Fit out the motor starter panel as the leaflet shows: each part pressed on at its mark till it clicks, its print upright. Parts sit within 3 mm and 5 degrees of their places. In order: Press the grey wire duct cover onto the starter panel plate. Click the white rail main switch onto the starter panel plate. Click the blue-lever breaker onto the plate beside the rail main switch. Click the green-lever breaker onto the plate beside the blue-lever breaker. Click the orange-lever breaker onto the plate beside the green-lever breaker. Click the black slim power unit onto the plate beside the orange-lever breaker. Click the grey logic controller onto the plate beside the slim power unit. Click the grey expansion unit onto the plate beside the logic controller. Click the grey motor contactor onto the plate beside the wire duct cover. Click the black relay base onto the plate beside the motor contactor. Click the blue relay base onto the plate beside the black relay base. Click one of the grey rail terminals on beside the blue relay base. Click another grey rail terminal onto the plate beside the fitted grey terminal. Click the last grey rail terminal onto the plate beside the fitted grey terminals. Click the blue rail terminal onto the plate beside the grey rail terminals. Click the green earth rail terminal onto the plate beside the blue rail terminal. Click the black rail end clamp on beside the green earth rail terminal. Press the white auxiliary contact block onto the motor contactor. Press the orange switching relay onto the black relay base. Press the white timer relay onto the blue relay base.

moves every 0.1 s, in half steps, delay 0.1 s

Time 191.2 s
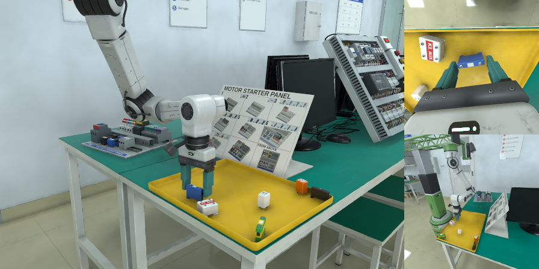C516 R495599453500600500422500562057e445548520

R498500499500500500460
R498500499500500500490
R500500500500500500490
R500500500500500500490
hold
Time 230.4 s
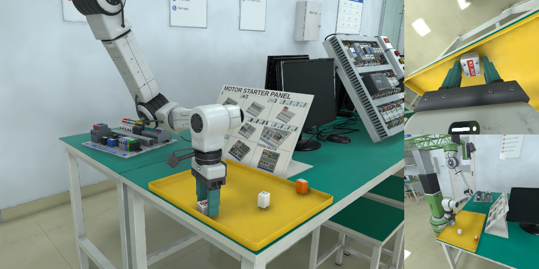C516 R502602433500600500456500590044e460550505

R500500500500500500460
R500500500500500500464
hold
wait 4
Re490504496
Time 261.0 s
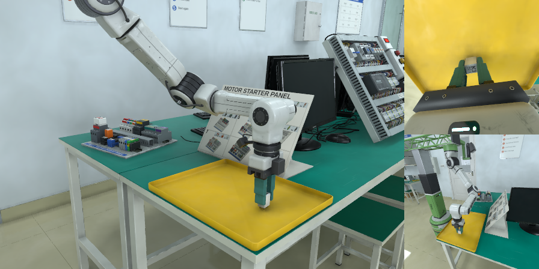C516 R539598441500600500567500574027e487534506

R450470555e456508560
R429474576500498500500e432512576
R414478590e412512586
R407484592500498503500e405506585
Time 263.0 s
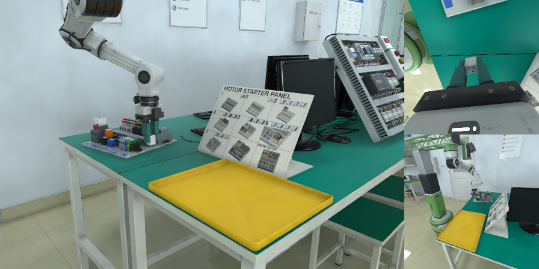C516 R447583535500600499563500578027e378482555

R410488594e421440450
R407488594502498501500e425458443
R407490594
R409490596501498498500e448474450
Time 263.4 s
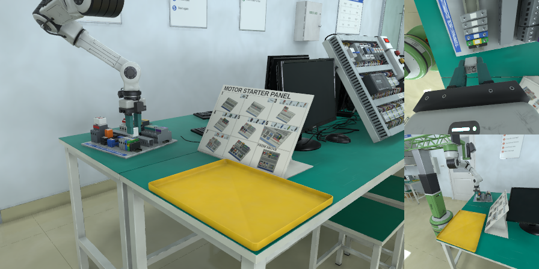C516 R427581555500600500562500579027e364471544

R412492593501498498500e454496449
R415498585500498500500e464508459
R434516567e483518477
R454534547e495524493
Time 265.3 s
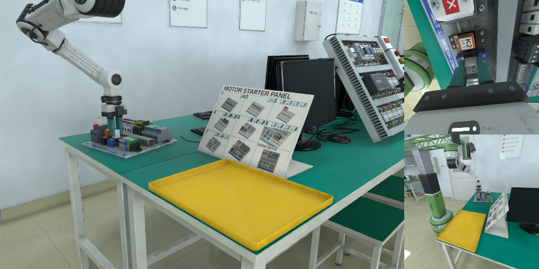C516 R407591576500600500561500579027e357480535

R499508502
R500512500502498501500
R501518498
R501522498e499526492
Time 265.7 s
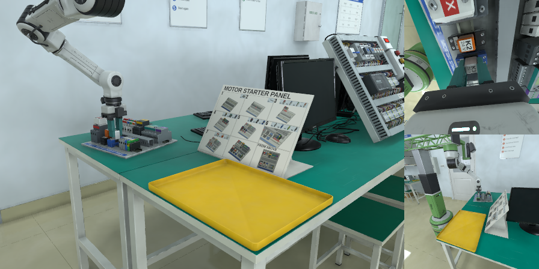C516 R407592576500600500560500580027e357481536

R498522499
R498520499
R498514499500500500500e498516493
R498504499e497514492
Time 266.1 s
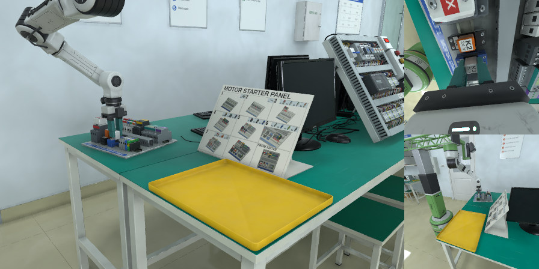C516 R407592576500600500560500580027e356483534

R498500499e495510490
R498494499e497502495
Re498496499
hold
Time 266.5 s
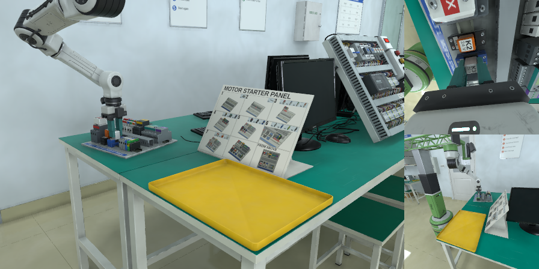C516 R407592576500600500560500580027e356484533

hold
R498496499500500500510
R498498499
R498500499
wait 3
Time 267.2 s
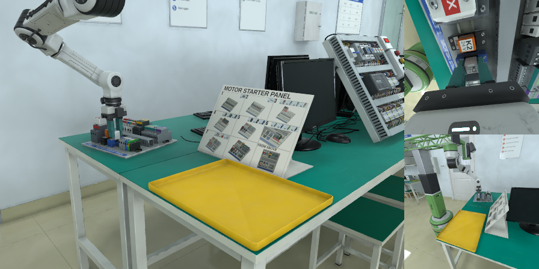C516 R407592576500600500560500580037e356484532

hold
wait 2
R500478500
R500452500
R499420502
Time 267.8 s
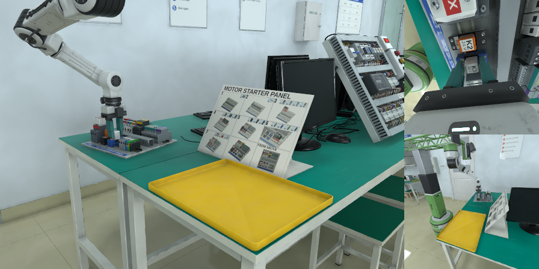C516 R407589576500600500560500580037e355481532

R500398506500500500540
R500384518500500500540e488420495
R498382533498500499540
R495386551497500500540
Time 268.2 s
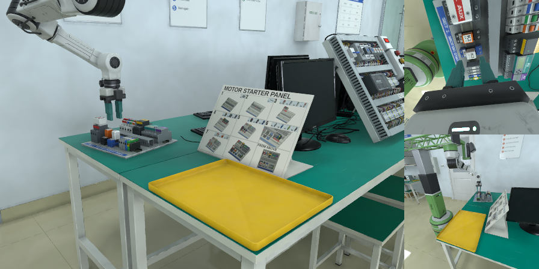C516 R406567579500600501560499580045e352466531

R495396564499500502540e512442513
R496414568500500500536e520458523
R497434564e519472521
R496458547
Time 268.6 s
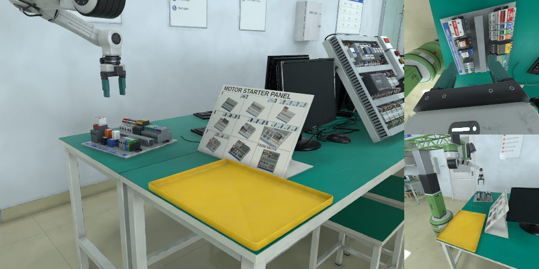C516 R405547591500600500560500580081e355456534

R498480527
R499490513
hold
hold
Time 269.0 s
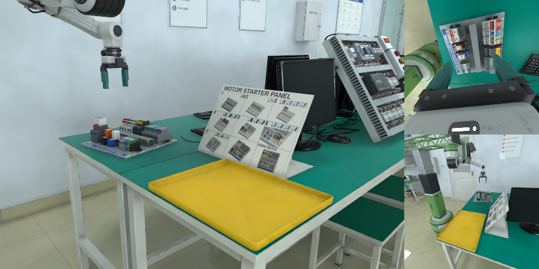C516 R405543597500600500560500580094e357456536

hold
hold
hold
hold
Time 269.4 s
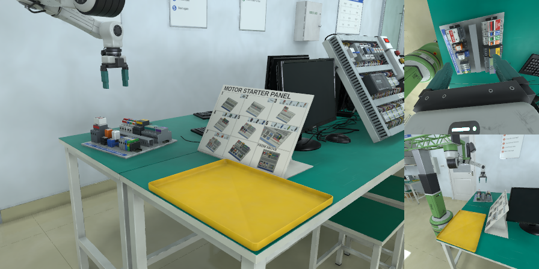C516 R405543597500600500560500580094e357456536

hold
hold
hold
hold
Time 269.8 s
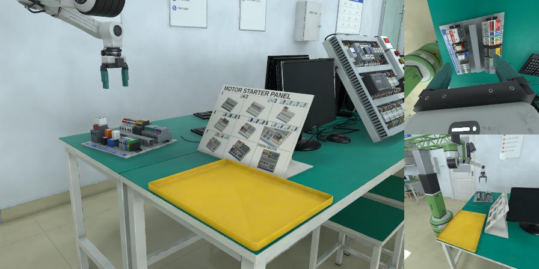C516 R405543597500600500560500580094e357456536

done
